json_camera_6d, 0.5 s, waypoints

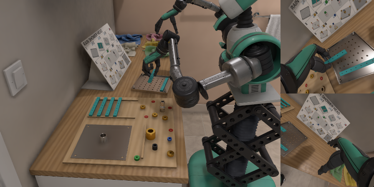R 159 -367 1434, 3 87 49, -99 -2 11, 96, tips 15 -12 123, 21 106 124, 4 106 125, -13 107 122, -28 104 102. L 62 -102 1247, 9 88 48, 97 4 -25, 11, tips 15 -34 124, 24 -60 125, 6 -60 125, -10 -42 56, -22 -41 51. Base. Camera 625, -3 -87 -49
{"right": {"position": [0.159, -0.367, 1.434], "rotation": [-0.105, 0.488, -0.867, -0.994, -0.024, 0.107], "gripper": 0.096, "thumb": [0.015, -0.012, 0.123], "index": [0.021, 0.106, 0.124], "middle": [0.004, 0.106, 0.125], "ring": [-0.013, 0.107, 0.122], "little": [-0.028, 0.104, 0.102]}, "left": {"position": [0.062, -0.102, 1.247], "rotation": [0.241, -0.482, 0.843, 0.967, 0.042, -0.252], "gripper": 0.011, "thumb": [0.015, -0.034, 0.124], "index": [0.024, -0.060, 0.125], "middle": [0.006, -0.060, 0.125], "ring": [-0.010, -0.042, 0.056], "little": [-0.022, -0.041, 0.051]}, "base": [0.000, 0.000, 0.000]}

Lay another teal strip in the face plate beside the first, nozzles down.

{"right": {"position": [0.159, -0.367, 1.434], "rotation": [-0.105, 0.487, -0.867, -0.994, -0.024, 0.106], "gripper": 0.096, "thumb": [0.015, -0.012, 0.123], "index": [0.021, 0.106, 0.124], "middle": [0.004, 0.106, 0.125], "ring": [-0.013, 0.107, 0.122], "little": [-0.028, 0.104, 0.102]}, "left": {"position": [0.106, -0.083, 1.326], "rotation": [0.288, -0.486, 0.825, 0.950, 0.036, -0.311], "gripper": 0.000, "thumb": [0.016, -0.046, 0.120], "index": [0.023, -0.054, 0.123], "middle": [0.006, -0.054, 0.122], "ring": [-0.010, -0.042, 0.056], "little": [-0.021, -0.040, 0.052]}, "base": [0.000, 0.000, 0.000]}
